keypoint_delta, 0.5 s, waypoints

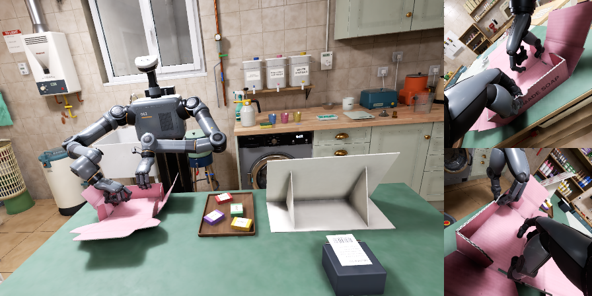R -523 567 949, 0 100 -1, 100 0 -5, 28, tips 18 17 107, 27 78 111, 6 44 75, -13 40 67. L -434 549 1057, -2 100 -8, 8 8 99, 0, tips 17 -44 120, 24 -57 124, 6 -56 123, -13 -55 121. Base. Camera 614, -4 35 94, 99 10 0

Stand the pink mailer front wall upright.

R488450490504499501495499501t500500500i500498499m500500500r500500499 L500507499502500506501500497t505473485i498520490m500509496r500504498 B500500500
